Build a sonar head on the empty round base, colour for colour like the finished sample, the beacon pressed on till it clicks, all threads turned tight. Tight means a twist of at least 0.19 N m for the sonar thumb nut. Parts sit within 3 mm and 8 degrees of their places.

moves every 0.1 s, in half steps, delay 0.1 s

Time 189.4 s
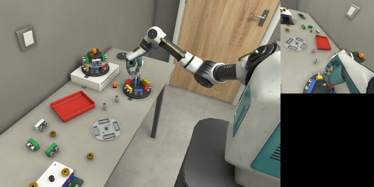C539 R502643475502599485401500486003t516534624i516559625m507545563r490542556l478542551e584615438

R515506521
hold
hold
hold
hold
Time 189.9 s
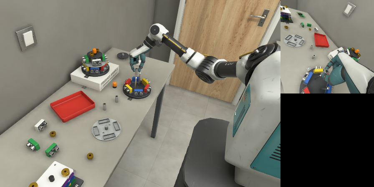C539 R505644481502599486401500486003t516534624i516559625m507545562r490543556l478542551e584613440

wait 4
R501504496501500504500
R503510495501498506500
R503510497
R501504498
R501502498
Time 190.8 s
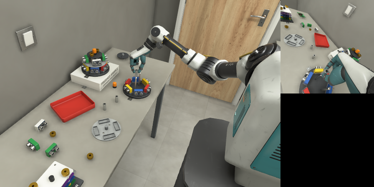C539 R505646481500599486401498485003t516534624i516559625m507545562r490543556l478542551e586613440

R501502498
R501504498
R501504496
hold
hold
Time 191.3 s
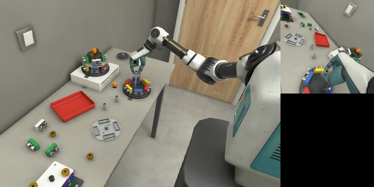C539 R505648481500599486401498485003t516534624i516559625m507545562r490543556l478542551e586614440

hold
R501516498
R501536498
R501548498
R501546498
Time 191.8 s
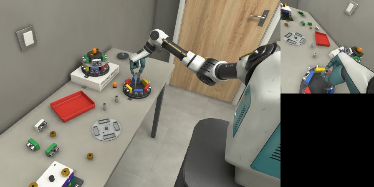C539 R505652481500599486401498485003t516534624i516559625m507545562r490543556l478542551e586615439

R501544496
R501544496
R500544498
R501542498
R501532498
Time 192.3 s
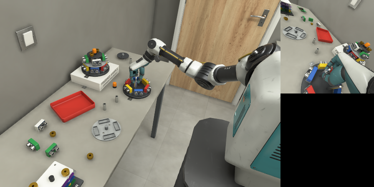C539 R505666481500599486401498485003t516534624i516559625m507545562r490543556l478542551e583619435

R501518496
R501508496
R501504498i501491497
hold
hold
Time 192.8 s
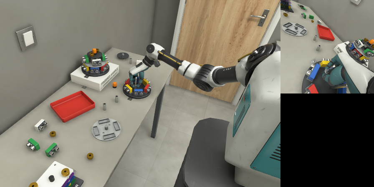C539 R505671481500599486401498485003t515534624i516559625m507545562r490543556l478542551e582620434

hold
Rt501506499i501495499
Rt500499500i500499500
Rt500498500i500502500
Rt500496500i500504500
Rt500497500
Rt500497500m500500501r500499501l500500501
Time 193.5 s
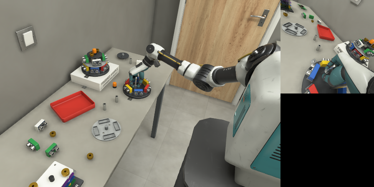C539 R505671481500599486401498485007t515531624i516562625m507545562r490543556l478542551e582620434

Rt500498500i500502500m500499505r500498504l500498504
Rm500499504l500499503
Rm500499507r500498506l501498505
Ri499501500m500500504r500500504l501500503
R501486498m500501504r500500504l500500503
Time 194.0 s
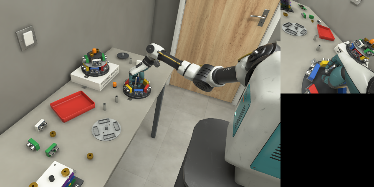C539 R505671481500599486401498485011t515528624i516565625m507544568r490541560l478540555e582620434

R501470498m500500502r500500502l500500502
R501448498m500500502r500500502
R501428496m499500502r500500502l501500501
R491418488498506500500m499500502l501500501
R475414473496516499500m500500502r500499501
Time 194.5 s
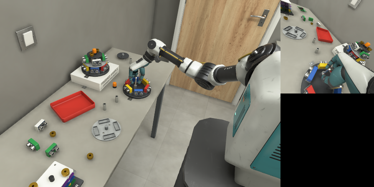C539 R505662481500599486401498485012t515528624i515566625m506544572r490541565l478540558e585618436

R456438455493528498500
R437474437489540498500m500500501
R428512425485546499500
R429534427486546501500
R439544437490540500500
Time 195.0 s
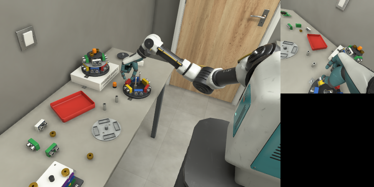C539 R493651469496598479401499512012t515528624i515566625m506544574r490540566l479540559e581623431

R453548450492530500500
R469546466494520501500
R485540481498512500500
R496526491
hold
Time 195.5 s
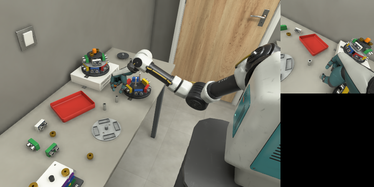C539 R481663457490596474407500537012t515528624i515566625m506544574r490540566l479540559e573632417

R500500498500500502500
hold
R501496498
R501496498t500495500i500504500
R502506501
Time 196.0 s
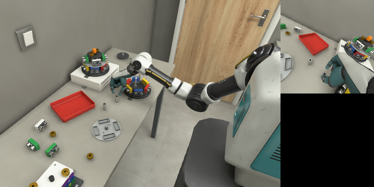C539 R481665457489596474407500537012t515528624i515566625m506544574r490540566l479540559e573633416

R501518504
R501528504
R500530500
R501526498
R501518496
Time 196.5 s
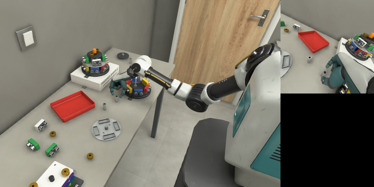C539 R481671458490596474407500537019t515523624i515570625m506544574r490540566l479540559e573633415

R501510498
hold
hold
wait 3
R501494498
hold
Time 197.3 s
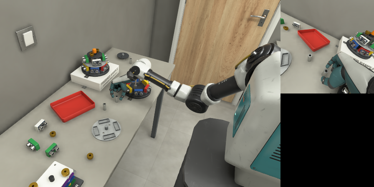C539 R481674458489596474407500537019t515523624i515570625m506544574r490540566l479540559e573634414

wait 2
Rt500506500i500495500
hold
Rt500506500i500495500
Rt500505500i500495500
Rt499504500i500495500
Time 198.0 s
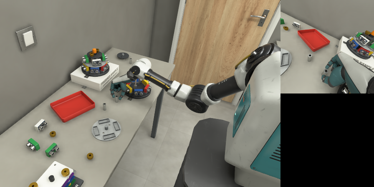C539 R481674458489596474407500537011t515529625i515565626m506544574r490540566l479540559e573634414

Rt500505500i501494500
Rt500505500i501494500
Rt500502499i500497499
Rt501506498i501494498m500500499r500500499l500500499
Rt501511496i501490496m500500497r500500497l500500497
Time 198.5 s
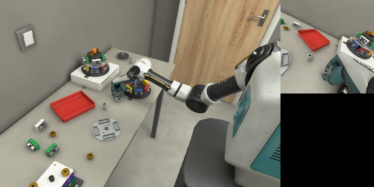C539 R481674458489596474407500537004t515533625i516560626m506544574r490540566l479540559e573634414

R501488498t501512496i502489496
R501470498t501512496i502489496m500500497r500500497l501500497
R505450505m500500497r500500497
R514432515m500500497l501501498
R528418532m500500497r500500497l500500498
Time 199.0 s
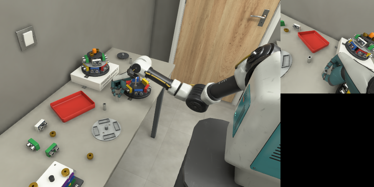C539 R482667459489596474407500537003t516534624i516559625m506544570r490540561l479540555e574632418

R545412551
R557412566m500500497r500501497l500500498
R566416575
R569426580m500500497l500501498
R574434585m500500497r499501499
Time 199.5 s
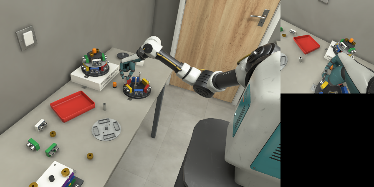C539 R493648473489596475407500537003t516534624i516559625m506544566r490541558l479540552e584623432

R569454580
R563476571
R545502551m500501499r500501499l500501499
R525522527
R511524510
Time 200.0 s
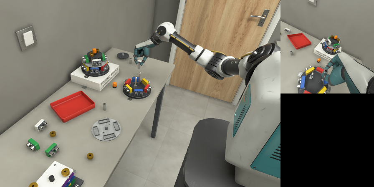C539 R509640493489596474407500537003t516534624i516559625m506544563r490542557l478541551e595609444

R504512499
R501500498
hold
hold
R501504496503502503500
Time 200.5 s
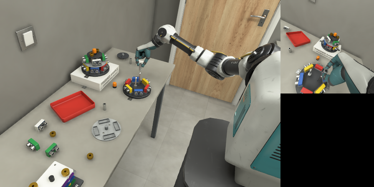C539 R511643494489596474407500537003t516534624i516559625m506545562r490542556l478542550e596609443

R502510493505502505500
R504510493505500503500
R503504495
R501502498
R500504498
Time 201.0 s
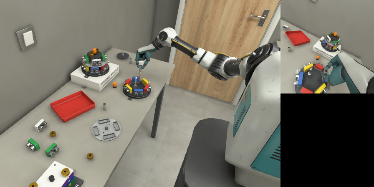C539 R511646494487596477407497537003t516534624i516559625m506545562r490542556l478542550e599610443

R500504498
R501502496
R501500496
hold
hold
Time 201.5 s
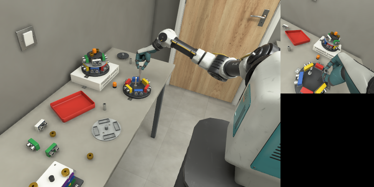C539 R511648494487596477407497537003t516534624i516559625m506545562r490542556l478542550e598611442

hold
R501516498
R501536498
R501546498
R500546498
R500546498
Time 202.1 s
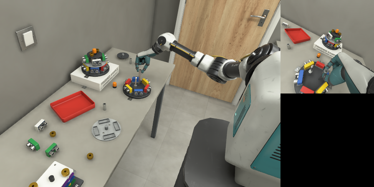C539 R511654494487596477407497537003t516534624i516559625m506545562r490542556l478542550e597613441

R501544496
R501544496
R501542498
R501532498
R501518498
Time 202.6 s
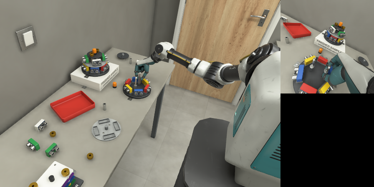C539 R511667494487596477407497537003t516534624i516559625m506545562r490542556l478542550e594618438

R501510498
R501504498
R501500498
hold
hold
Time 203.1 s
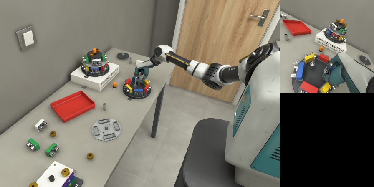C539 R511670494487596477407497537003t516534624i516559625m506545562r490542556l478542550e592619437

hold
Rt501505499i501494499
Rt499500500i500499500
Rt500498500i500502500
Rt500496500i500504500
hold
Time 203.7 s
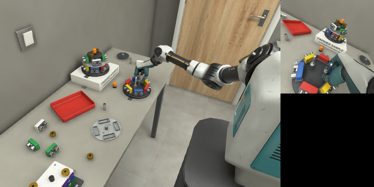C539 R511670494487596477407497537006t515532624i516561626m506545562r490542556l478542550e592619437

Rt500497500i499503500m500500501r500500501l500500501
Rm500499505r500500503l500499503
Rm500497505r500499504l501497504
Rt500499500i500501500m500499504r500498507l500499504
Rm500498504r500499505
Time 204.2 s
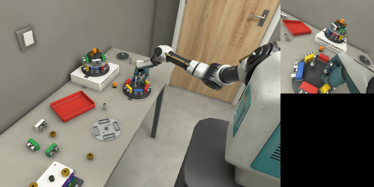C539 R511670494487596477407497537010t515529624i515565626m507543567r490541560l478540554e592619437

R499486496m500501506r500500504l500500502
R499468496r500500502l501500502
R501442496m500501504r500500502
R503420495502500500500l500500502
R505408486508500498500
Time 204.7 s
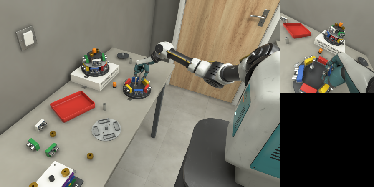C539 R511663494487597477407497537011t515528624i516566626m507543574r490540565l479540557e594617438

R509412469515498494500
R510430458520498491500l501500501
R508450457520498491500
R505474468513498493500l501499501
R502488483505498497500
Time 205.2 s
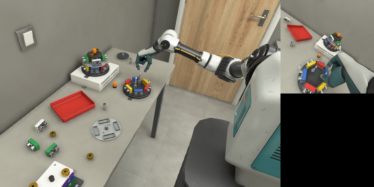C539 R513646486493599491407497536011t515528624i516566626m507543574r490540566l479540559e606612441

hold
hold
hold
B500501501
B501509509
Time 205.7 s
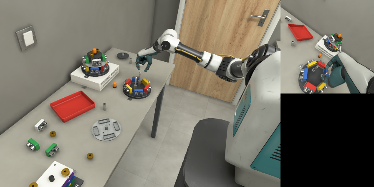C539 R513645486494600492407497535011t515528624i516566626m507543574r490540566l479539560e607611441

B503522523
B504537539
B504548550
B505555556
B505554555
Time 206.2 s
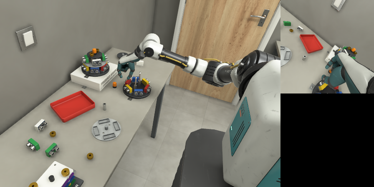C539 R481645454495600492402497521011t515528624i516566626m507543574r490540566l479539560e582612425

B504549551
B503536538
B502522524
hold
hold
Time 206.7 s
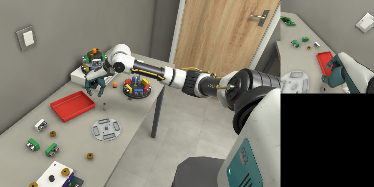C539 R460645425497600492400497509011t515528624i516566626m507543574r490540566l479539560e563611409

hold
hold
hold
hold
hold
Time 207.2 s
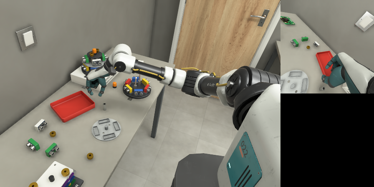C539 R460645427496600491400497509011t515528624i516566626m507543574r490540566l479539560e563611409

hold
hold
hold
R507506486508500498500t500496500i500503499
R514518472516498498500
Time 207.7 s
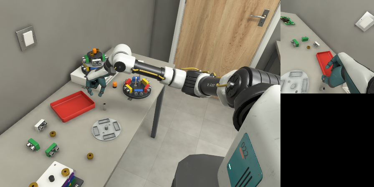C539 R460645427496600492400497509012t515528624i516566626m507543574r490540566l479539560e563611409

R523532457526498496500
R530542447534498496500
R538554435542496494500
R542562428546496495500
R537560433544496495500
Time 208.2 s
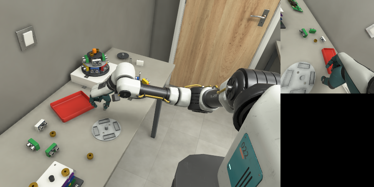C539 R468657416500598520400499506017t515525624i516569625m507543574r490540566l479539560e569624400

R532554445536498495500
R520544464524498496500
R512536481514500497500
R504522493508500498500
hold
